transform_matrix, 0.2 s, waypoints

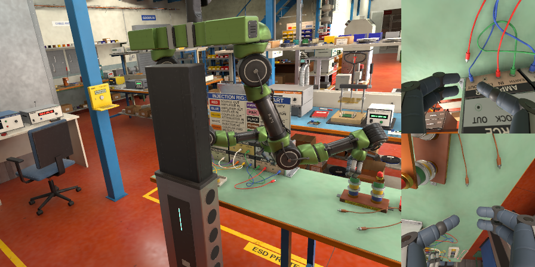R 386 -523 202, -10 26 -96, -93 -36 0, 27, tips 0 -22 130, 12 22 131, -12 21 131. L 477 -113 132, 26 -9 -96, 34 94 0, 27, tips 0 22 129, 12 -21 131, -12 -22 131. Base. Camera -867 -720 838, 73 60 -33, 61 -79 -9
right matrix: 0.343 -0.934 -0.098 0.386 -0.898 -0.357 0.259 -0.523 -0.276 -0.001 -0.961 0.202; gripper: 0.027; thumb: 0.000 -0.022 0.130; index: 0.012 0.022 0.131; middle: -0.012 0.021 0.131
left matrix: -0.903 0.339 0.264 0.477 0.326 0.941 -0.093 -0.113 -0.280 0.002 -0.960 0.132; gripper: 0.027; thumb: 0.000 0.022 0.129; index: 0.012 -0.021 0.131; middle: -0.012 -0.022 0.131
base: 0.000 0.000 0.000

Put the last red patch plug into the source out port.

right matrix: 0.343 -0.934 -0.097 0.385 -0.897 -0.357 0.259 -0.524 -0.277 -0.002 -0.961 0.200; thumb: 0.000 -0.023 0.129
left matrix: -0.903 0.340 0.264 0.477 0.327 0.941 -0.093 -0.114 -0.280 0.003 -0.960 0.130
